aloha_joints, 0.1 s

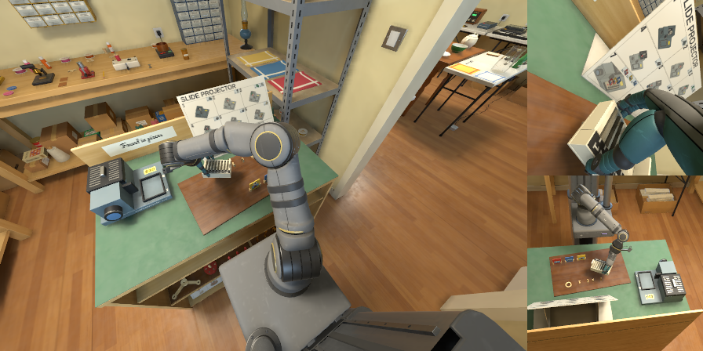R joints 24 38 61 99 -79 76 86, 516 74 102, -13 -27 -96, 88 -48 2, 69, tips 13 0 105, 20 81 105, 5 81 105. Torso joints 534. Base. Camera 5 121 639, 53 -31 -79, -51 -86 0
[0.414, 0.666, 1.063, 1.733, -1.375, 1.332, 1.503, 0.86, 0.013, 0.000, 0.105, 0.020, 0.081, 0.105, 0.005, 0.081, 0.105, 0.534, 0.000, 0.000, 0.000]

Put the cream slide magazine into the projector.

[0.432, 0.653, 1.107, 1.781, -1.429, 1.225, 1.411, 0.67, 0.013, 0.017, 0.105, 0.019, 0.072, 0.106, 0.005, 0.073, 0.105, 0.534, 0.000, 0.000, 0.000]
